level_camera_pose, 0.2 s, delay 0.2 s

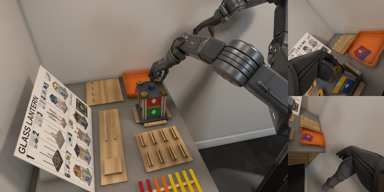R 283 445 961, 0 100 0, -85 0 53, 81, tips 13 -10 103, 18 89 104, 3 90 105, -11 90 102, -24 88 86. L 62 534 761, 0 100 0, 99 0 -11, 18, tips 13 -27 103, 20 -57 105, 5 -58 105, -8 -33 52, -17 -33 47. Base. Camera 695, -1 64 77, 100 1 0
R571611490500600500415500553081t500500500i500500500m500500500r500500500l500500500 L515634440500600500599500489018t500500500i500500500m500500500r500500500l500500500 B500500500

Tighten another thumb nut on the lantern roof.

L515634440500600500596500472003t502477491i498515495m500514495r500500498l500500498
